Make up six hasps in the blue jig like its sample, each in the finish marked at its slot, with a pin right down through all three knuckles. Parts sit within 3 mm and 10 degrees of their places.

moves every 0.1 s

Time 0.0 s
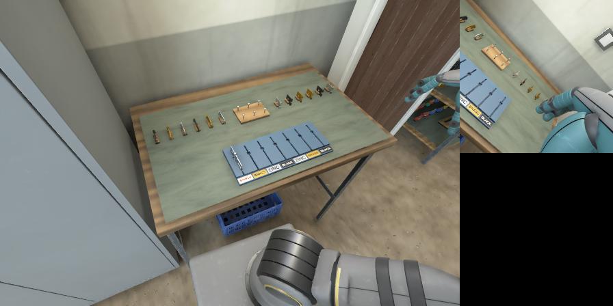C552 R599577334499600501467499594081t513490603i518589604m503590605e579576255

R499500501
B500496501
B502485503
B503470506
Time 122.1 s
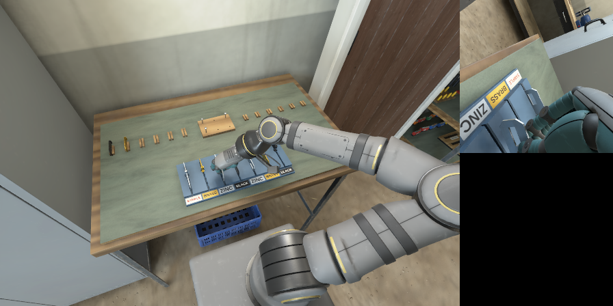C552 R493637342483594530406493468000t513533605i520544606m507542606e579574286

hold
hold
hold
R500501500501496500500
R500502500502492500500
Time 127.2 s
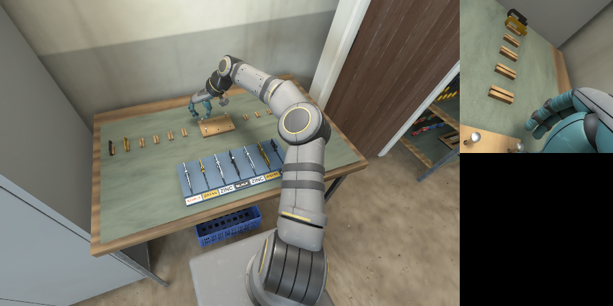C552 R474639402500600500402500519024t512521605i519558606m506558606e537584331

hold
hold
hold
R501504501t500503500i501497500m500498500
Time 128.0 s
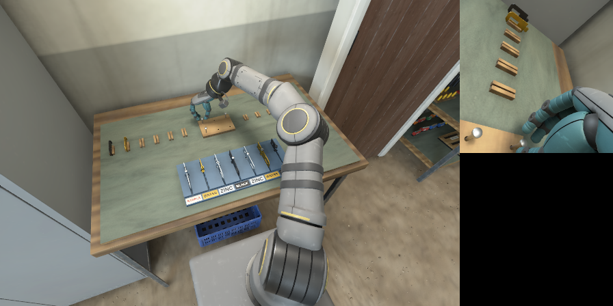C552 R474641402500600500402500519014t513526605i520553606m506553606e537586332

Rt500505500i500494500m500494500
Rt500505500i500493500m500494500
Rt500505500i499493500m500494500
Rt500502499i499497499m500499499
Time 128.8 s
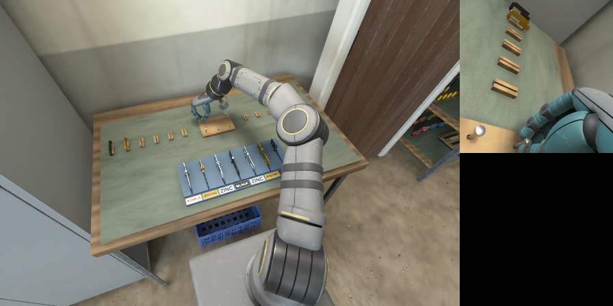C552 R474643402500600500402500519003t512531605i520546606m506546605e537586332

R501482499
R503468493500498500500
R506459484500496500500
R511464466500490501500e524475481
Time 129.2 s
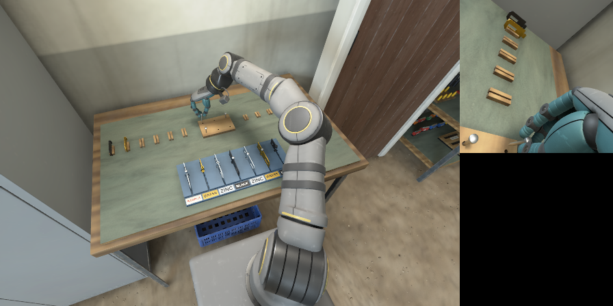C552 R474635400500600500402500517003t512531605i521547606m506546605e538582330

R516476450500485500500e535474475
R520488438500482500500
R521495432500480500500
R522498429499479500500
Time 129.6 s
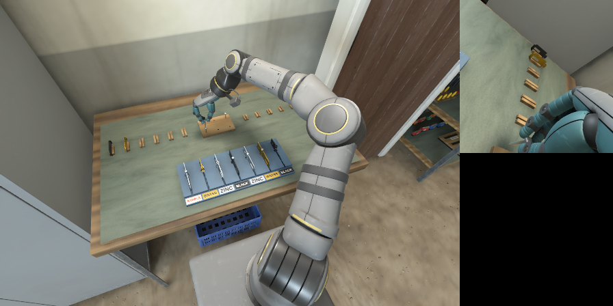C552 R479629383500600501400500500003t512531605i521547606m506546605e549574321

R522500429499479500500
R521500431499480500500
R520500436499481500500
R516500448499484500500
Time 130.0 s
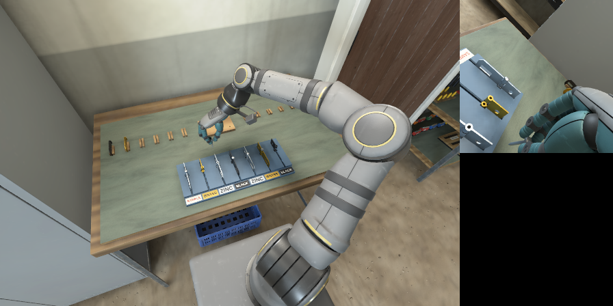C552 R486629362500600501402500479003t512531605i521547606m506546605e559568310

R512500461499488500500
R507500477
R504500488499496500500
hold
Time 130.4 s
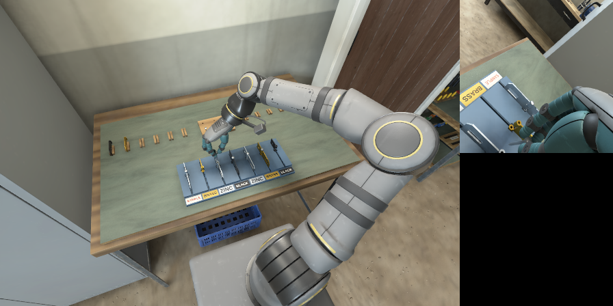C552 R489629352500600500405500469003t512531605i521547606m506546605e563567304

hold
hold
hold
R500503501504500500500
R501506500509500500500
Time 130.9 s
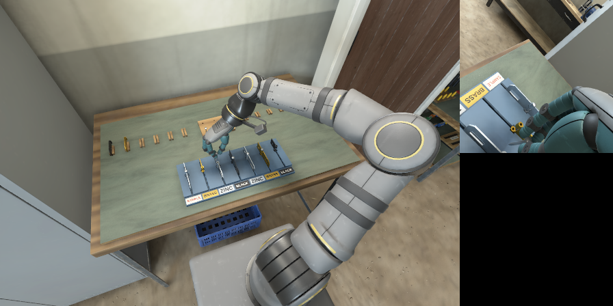C552 R489629351500600501405500468003t512531605i521547606m506546605e563567304

R502508500512500500500e508498488
R502508500513500501500
R501507500
R499507501
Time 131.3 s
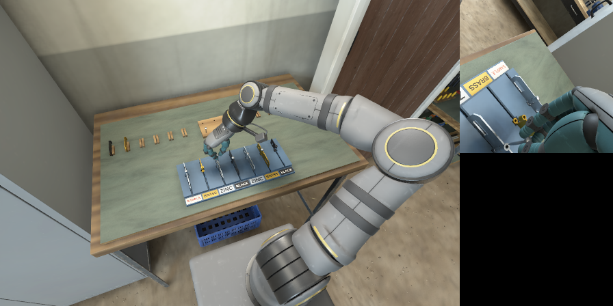C552 R490632352499599512405503468003t512531605i521547606m506546605e565566300

R498507501502500500500
R497507502
R498507501
R500507501
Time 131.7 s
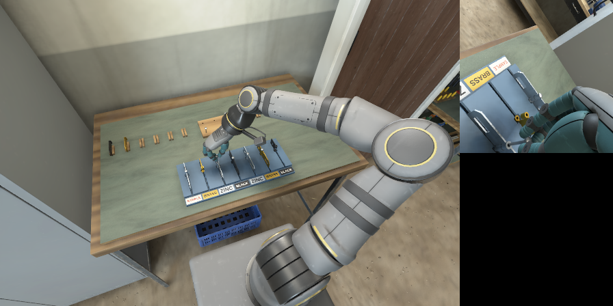C552 R489634352499599515405504468003t512531605i521547606m506546605e565566301

R501510500
R501512500
R500514500
R500514500
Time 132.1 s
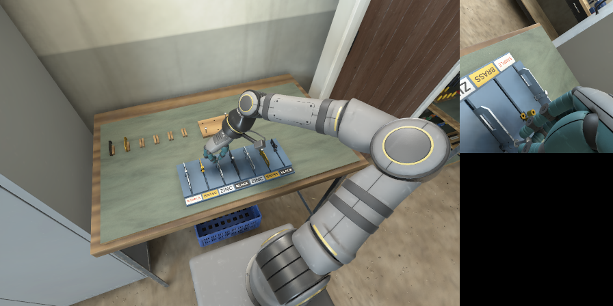C552 R489638352499599515405504468003t512531605i521547606m506546605e565567302

R500510500
hold
hold
hold
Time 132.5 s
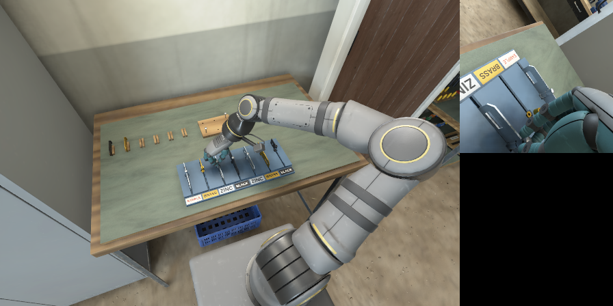C552 R489640352499599515405504468003t512531605i521547606m506546605e565568303

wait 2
R500499501t500501500i500499500
R500498501t500499500i500501500m500501500
R500496501t500498500i500502500m500502500
R497491501t500497500i500503500m500503500
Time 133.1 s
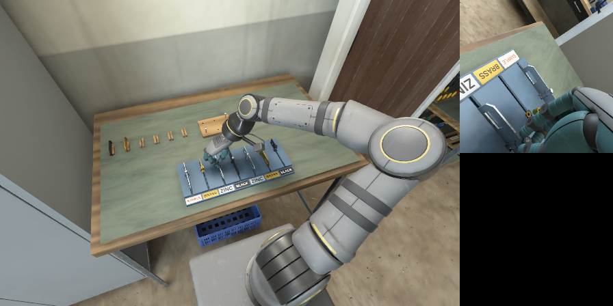C552 R489640352499599515405504468005t512530605i521548606m506547605e565568303

R492487503501500501500t500497500i500503500m500503500
R476488507502500502500t500494500i500507500m500506500
R460492511503500503500i499507499m500506500
R445498515503500503500
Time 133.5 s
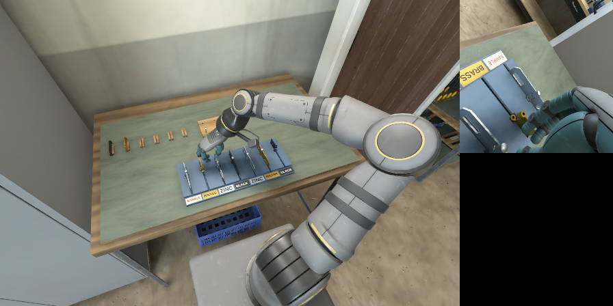C552 R483636354498599517405503468015t512525605i521553606m506553605e562567305

R437501518504500504500
R433503519505500504500i500501500m500502500
R432504519505500505500
R431504519505500505500
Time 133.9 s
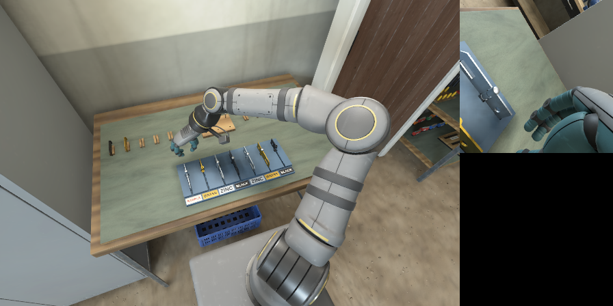C552 R463637360494598521405501468020t512524605i520556605m506556605e550568316

R431505519505500505500
R431505519505500505500
R431505519505500505500
R431505519505500505500
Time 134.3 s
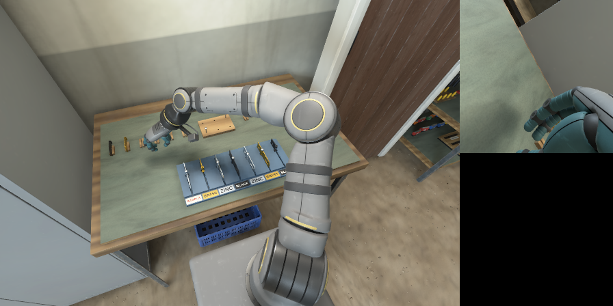C552 R441638366489596526405498468020t512524605i520556605m506556605e534573325

R432505519506500505500
R434504518505500505500
R439504517505500505500
R451504514504501504500
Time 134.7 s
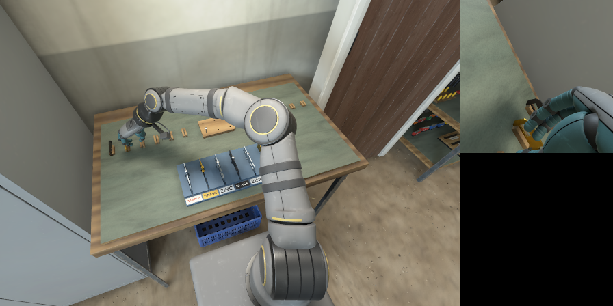C552 R422639372485594530406495468020t512523605i520556605m506556605e517581330

R464503510
R479501506
R490501503502500501500
R497500502501500501500
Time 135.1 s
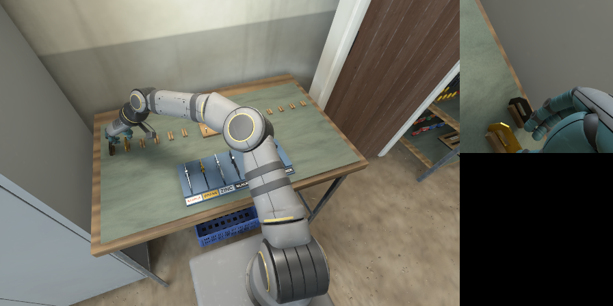C552 R410640375483593533405493468020t512523605i520556605m506556605e509585330

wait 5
R501499500
hold
R501498500
hold
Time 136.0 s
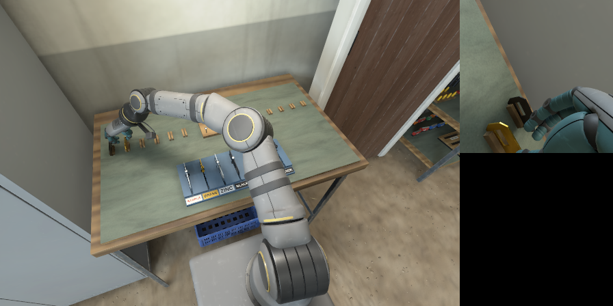C552 R410640375482593533406493468020t512523605i520556605m506556605e508586330

hold
hold
R500505499t501504500i500498500m500498500
R500510499t501506500i500495500m500496500
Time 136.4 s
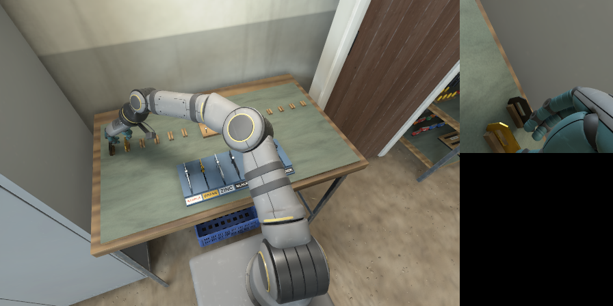C552 R410640375482592533406493468018t512525605i520555605m506555605e509586330

R500513499
R500512500t500505500i500495500m500496500
R500508500t500505500i500495500m500496500
Rt500505500i500495500m500496500
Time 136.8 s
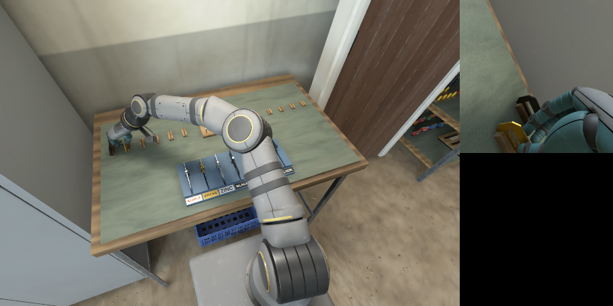C552 R410644375482593533406493468006t513531605i520549605m506550605e508587331

Rt500505500i500495500m500495500
Rt500500499i500495500m500495500
R501500500t500500499i500495500m500495500
R501499500i500496500m500495500
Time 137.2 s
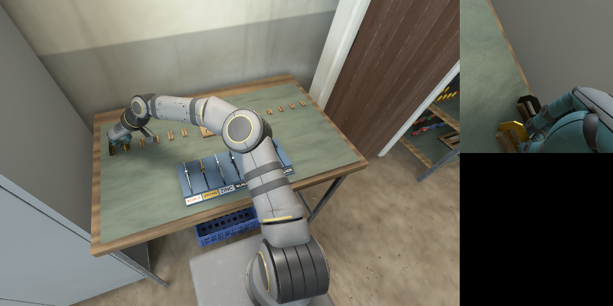C552 R410644375482593533406493468001t513531604i520544606m506545605e508587331

R501491500t500505499i499499499m500500499
R503482499t501510497i499498498m499499498
R512470495t501514496i498496497m499498498
R524465488
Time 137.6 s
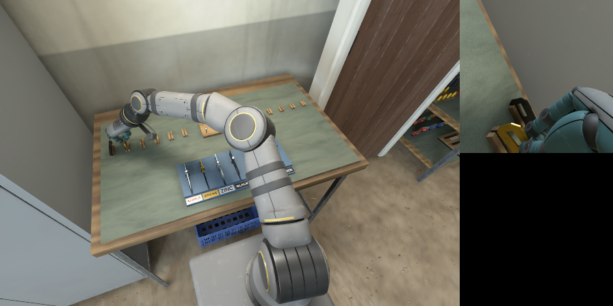C552 R411639374482592533406493468000t512534604i520543606m505545605e510585330

R541471479i499496497m500495498
R555482472i499494498
R564492468
R568498465
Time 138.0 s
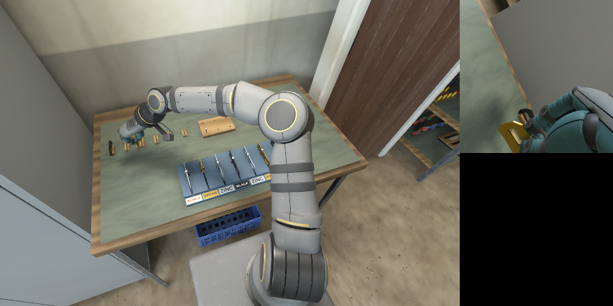C552 R428633366482592534405493468000t512535604i520544606m506546605e525573326

R569500464e565478473
R569500464
R569500464
R569499464
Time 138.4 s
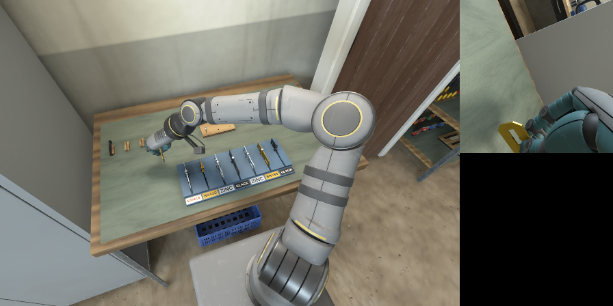C552 R449632354482592534405493468000t512535604i520544606m506546605e545566316

R568499464
R568500465
R565501466
R561503469
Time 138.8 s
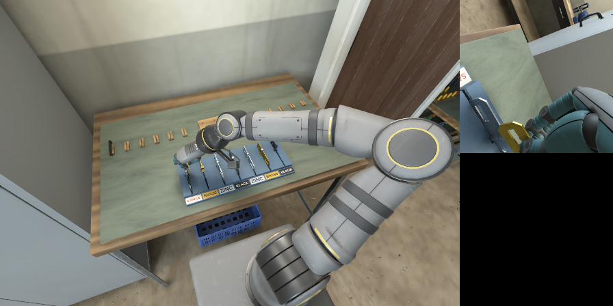C552 R468633344482592533405493468000t512535604i520544606m506546605e564566301

R546508477
R530513485
R515512492500499500500
hold
